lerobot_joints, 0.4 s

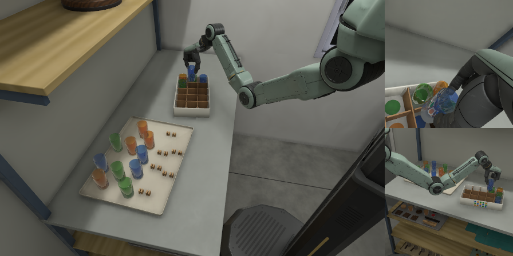R joints 15 41 83 8 -87 -11, 787 -144 176, 2 0 -100, 100 -3 2, 25, tips 21 25 149, 20 85 150, 8 54 75, -14 52 67. Torso joints 632. Base. Camera -2 673 817, 50 -52 -69, -72 -70 1
{"j1.pos": 15.3, "j2.pos": 41.1, "j3.pos": 82.8, "j4.pos": 8.2, "j5.pos": -86.5, "j6.pos": -11.1, "grip.pos": 22, "thumb_x.pos": 20.6, "thumb_y.pos": 25.1, "thumb_z.pos": 148.7, "index_x.pos": 19.5, "index_y.pos": 85.0, "index_z.pos": 150.2, "middle_x.pos": 8.4, "middle_y.pos": 53.8, "middle_z.pos": 75.4, "ring_x.pos": -14.2, "ring_y.pos": 51.8, "ring_z.pos": 67.3, "t1.pos": 631.8, "forward.pos": 0.0, "left.pos": 0.0, "turn_left.pos": 0.0}

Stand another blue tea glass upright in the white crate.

{"j1.pos": 16.3, "j2.pos": 41.1, "j3.pos": 81.4, "j4.pos": 8.4, "j5.pos": -84.8, "j6.pos": -11.9, "grip.pos": 9, "thumb_x.pos": 21.7, "thumb_y.pos": 38.2, "thumb_z.pos": 146.6, "index_x.pos": 21.9, "index_y.pos": 71.4, "index_z.pos": 147.0, "middle_x.pos": 8.4, "middle_y.pos": 53.8, "middle_z.pos": 75.3, "ring_x.pos": -14.3, "ring_y.pos": 51.8, "ring_z.pos": 67.4, "t1.pos": 631.9, "forward.pos": -0.1, "left.pos": 0.0, "turn_left.pos": 0.0}
